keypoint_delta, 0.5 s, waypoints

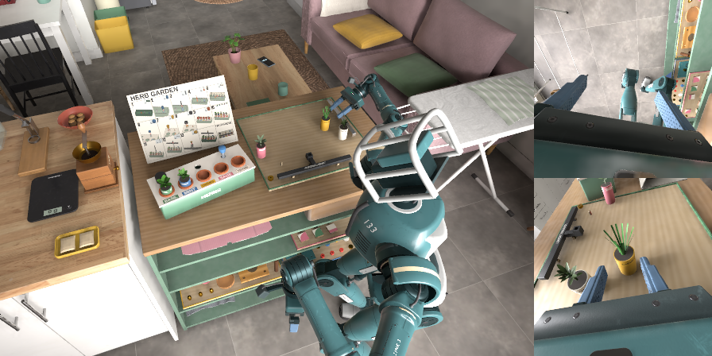R 303 1081 1372, -78 50 -38, -44 0 90, 54. L 56 996 413, 0 100 0, 3 0 100, 110. Base. Camera 1174, -1 75 67, 100 2 0

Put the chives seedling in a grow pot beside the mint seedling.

R457526482 B500500500
